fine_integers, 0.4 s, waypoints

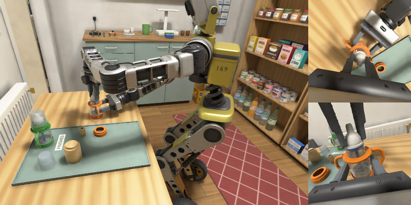R 493 242 772, 66 73 -18, 74 -67 0, 59. L 494 242 843, 0 0 -100, -95 30 0, 32. Base. Camera -34 924 1279, 26 -83 -49, -94 -33 6
49309,24196,77182,-19009,-8398,-15904,5889,49396,24192,84260,-18546,25358,-60,3175,0,0,0

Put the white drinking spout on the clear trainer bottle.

49258,24191,77196,-19007,-8389,-15899,4200,49401,24181,84215,-18538,25352,-64,5575,0,-1,1
